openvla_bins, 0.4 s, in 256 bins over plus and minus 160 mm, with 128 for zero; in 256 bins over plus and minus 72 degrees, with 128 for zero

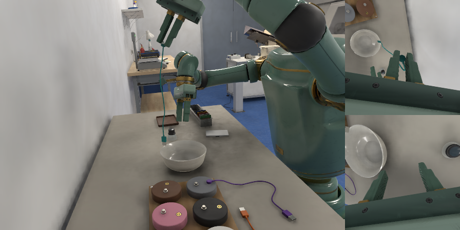R 37 12 931, -7 100 -4, -31 2 95, 62. L -21 -196 656, -44 86 26, -84 -50 20, 13. Camera 419, -8 -95 -31

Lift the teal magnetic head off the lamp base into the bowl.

145 100 177 128 128 128 170 126 128 128 128 128 128 0
